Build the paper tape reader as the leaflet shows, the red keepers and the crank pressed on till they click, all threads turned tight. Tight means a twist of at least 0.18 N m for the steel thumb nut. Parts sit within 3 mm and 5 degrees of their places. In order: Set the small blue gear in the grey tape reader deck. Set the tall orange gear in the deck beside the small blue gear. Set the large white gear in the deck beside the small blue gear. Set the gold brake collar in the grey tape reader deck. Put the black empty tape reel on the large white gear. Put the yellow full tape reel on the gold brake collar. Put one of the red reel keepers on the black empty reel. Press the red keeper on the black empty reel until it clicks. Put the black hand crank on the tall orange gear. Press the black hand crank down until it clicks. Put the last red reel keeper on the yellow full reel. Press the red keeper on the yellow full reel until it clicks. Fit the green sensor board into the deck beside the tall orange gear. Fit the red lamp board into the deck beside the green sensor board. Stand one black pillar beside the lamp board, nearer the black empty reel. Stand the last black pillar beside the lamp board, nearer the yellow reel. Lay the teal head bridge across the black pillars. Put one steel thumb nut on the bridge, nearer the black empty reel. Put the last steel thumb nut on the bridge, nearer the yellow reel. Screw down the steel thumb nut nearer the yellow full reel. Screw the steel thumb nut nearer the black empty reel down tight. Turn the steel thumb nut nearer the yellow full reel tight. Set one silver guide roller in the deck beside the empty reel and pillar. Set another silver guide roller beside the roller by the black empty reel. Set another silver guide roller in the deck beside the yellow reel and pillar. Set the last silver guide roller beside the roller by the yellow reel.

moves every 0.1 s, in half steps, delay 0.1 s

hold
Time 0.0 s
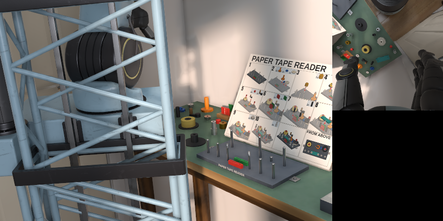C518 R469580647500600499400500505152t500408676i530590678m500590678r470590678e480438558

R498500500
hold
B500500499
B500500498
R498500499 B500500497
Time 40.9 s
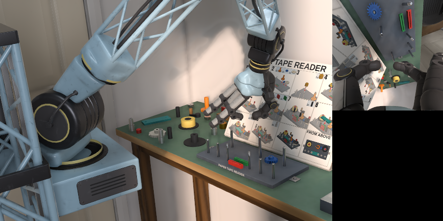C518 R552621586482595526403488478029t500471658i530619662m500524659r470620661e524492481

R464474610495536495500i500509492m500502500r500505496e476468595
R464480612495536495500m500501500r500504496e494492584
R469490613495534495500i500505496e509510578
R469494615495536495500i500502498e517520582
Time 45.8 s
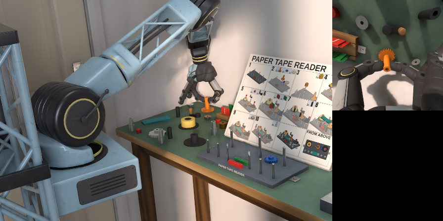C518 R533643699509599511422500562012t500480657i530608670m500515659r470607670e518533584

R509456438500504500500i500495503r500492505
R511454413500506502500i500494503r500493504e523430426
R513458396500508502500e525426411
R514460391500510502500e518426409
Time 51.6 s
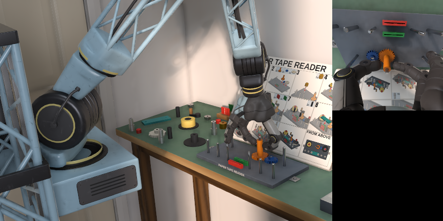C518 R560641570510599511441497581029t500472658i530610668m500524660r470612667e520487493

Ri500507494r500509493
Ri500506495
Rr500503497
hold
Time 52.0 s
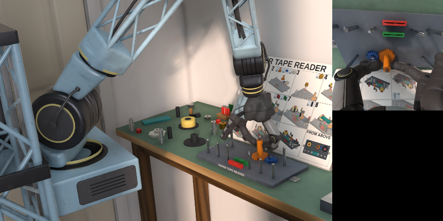C518 R560641570510599511441497581028t500473657i530623659m500524660r470623658e520487493

hold
R494472493t500498500m500502500
R484444487
R453434495500498500500e446458474
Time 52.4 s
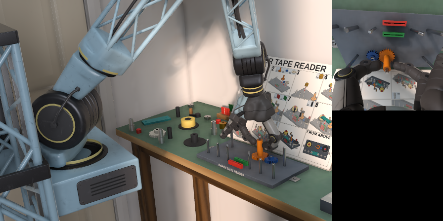C518 R560639570510599511441497581029t500473657i530624657m500525660r470624657e519486492

R425448515500492502500
R412468545500480502500
R412482568500468502500
R418496583501462504500
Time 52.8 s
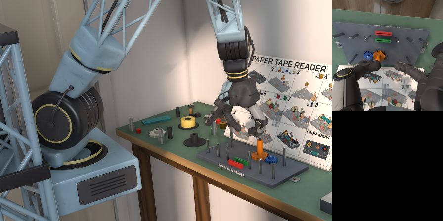C518 R547628573509599512436497577032t500471658i530624657m500526660r470624657e509478490

R423502587503462503500
R424508589503462503500e541528539
R424510591501462504500e545534546
R428512590501462506500e547538554
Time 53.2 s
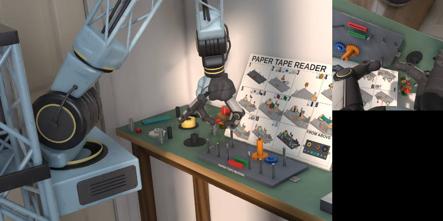C518 R530628590504599514418495557032t500471658i530624657m500526660r470624657e513480498

R428514592503462505500e544540561
R428516590503462503500e543542565
R428518590503462503500e541548572
R426520589501462504500e536550578
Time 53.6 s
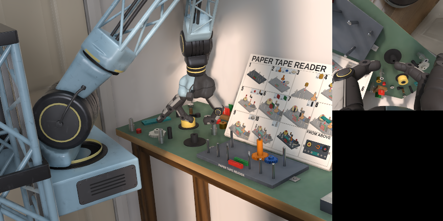C518 R516631609497599515406492533032t500471658i530624657m500526660r470624657e522488511

R425522587501462504500e531552583
R425524585500468502500e522550587
R423526586502476501500
R419528580
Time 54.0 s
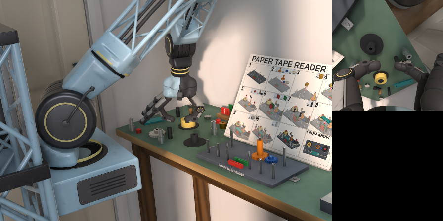C518 R500635627491599514401490507032t500471658i530624657m500526660r470624657e528498528

R422530573
R434530556
R450530537
R474518519
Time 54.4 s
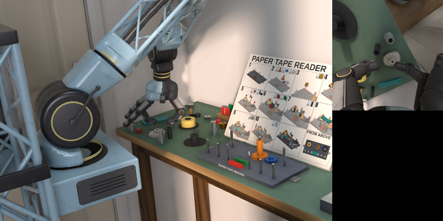C518 R484642642490599513401490502032t500471658i530624657m500526660r470624657e524503547

hold
R500500498
hold
R500500500500498500500
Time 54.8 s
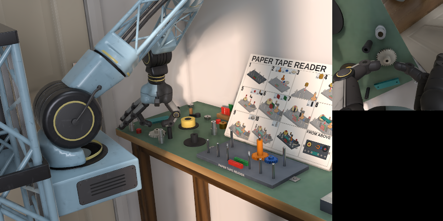C518 R481644645490599514401490503032t500471658i530624657m500526660r470624657e523504552

hold
R500506502e509512502
R498518507e511520510
R498528507500498502500e510522516
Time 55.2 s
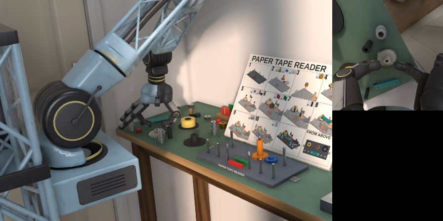C518 R481644645490599514401490502032t500471658i530624657m500526660r470624657e524505552

R499528504e504516516
R500518500e502508510
R500508500e499504504
R500502500t500500501e499500502
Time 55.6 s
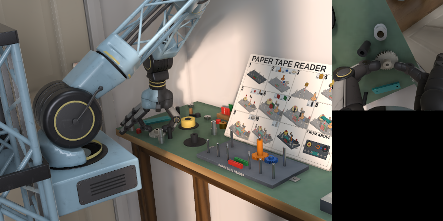C518 R481649646489598514401489501032t500471657i530624657m500526660r470624657e525509555

Re500502500
Rt500504501m500497500
Rt500505501m500495500
hold
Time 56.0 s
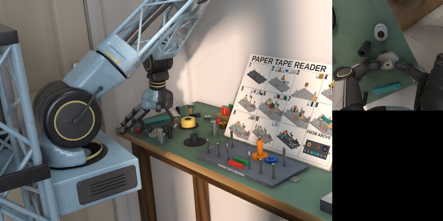C518 R481650646490599514401490501031t500472657i530624657m500526660r470624657e525509555

Rm500495500
Rt500502501m500501500
Rt500502501m500501500
Rt500503500
Rt500499500m500498499
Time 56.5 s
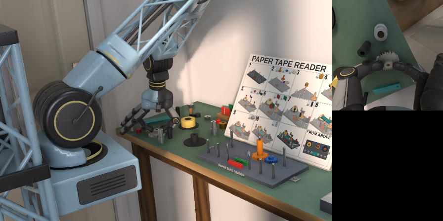C518 R481650646490599514401490501021t500478658i530624657m500523660r470624657e525509555

Rt500499500i500497502m500496499r500496504
Rt500499500i500495504r500494505
Ri500494505m500496499r500493506
Ri500492506r500492506
Ri500492506r500492506
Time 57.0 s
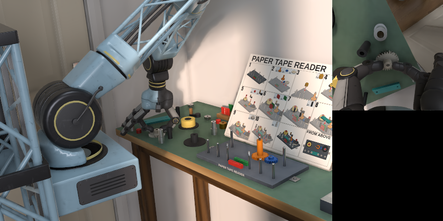C518 R481650646490598514401489501019t500478657i530620661m500521660r470619661e525509555

hold
Rt500501500i500496503r500496503
R504486501
R511464501
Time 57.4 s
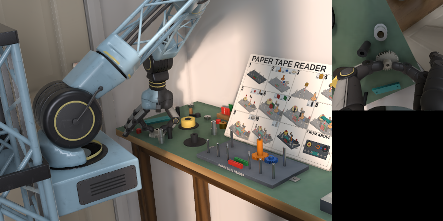C518 R481650646490598514401489501019t500478657i530612666m500520660r470612667e525509555

R528438495
R551422483500502500500r500499500
R570420468i500499500e517470413
R578432449500504500500e519474404
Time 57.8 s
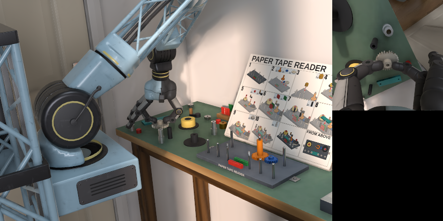C518 R486639645490598514401490501019t500478657i530611668m500520660r470611668e525504546

R581446436500506500500e516476399
R580458426500506500500
R580468418498504500500
R580476416498504500500
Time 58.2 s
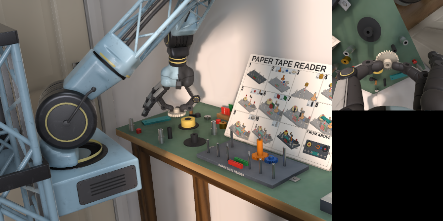C518 R502627632490598515401489504019t500478658i530610668m500520660r470610668e529498526

R579484414498506500500
R577488413500506500500e505496404
R576492411500506500500e505500404
R578496410498506500500e501502407
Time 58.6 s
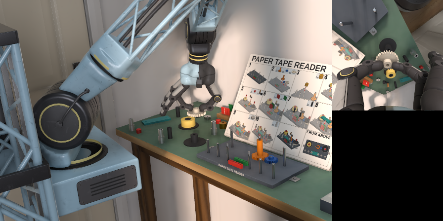C518 R519623615490598515401489508019t500478658i530610668m500520660r470610668e529496505

R576498411498506500500e496504412
R574500411
R574504409500504500500
R576506409500506500500
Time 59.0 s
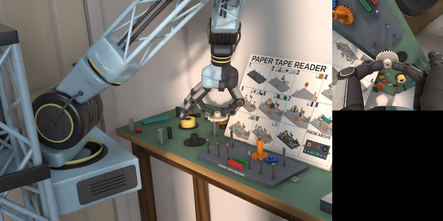C518 R534622596490598515401489511019t500478658i530610668m500520660r470610668e529497486

R576508409
R576508409498506499500e492516426
R574510411498506499500
R574512411498506500500
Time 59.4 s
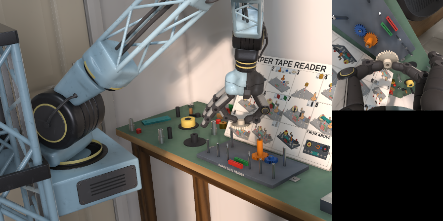C518 R550623577491598516402488515019t500478658i530610668m500520660r470610668e528500470

R577514413500504500500m500498500
R578516416
R571516430t500502499e501530456
R554518451m500497499e507528471
